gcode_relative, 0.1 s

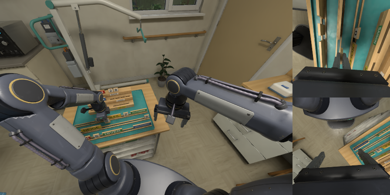R 308 -10 1025, 0 0 -100, 0 100 0, 110. L 331 388 823, 0 0 -100, 86 51 0, 7. Base. Camera 48 23 1432, 66 19 -72, 27 -96 0

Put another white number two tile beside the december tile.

T2 G91 G1 X19.3 Y6.5 Z8.5 A0.0 B0.0 C0.0 S0.0
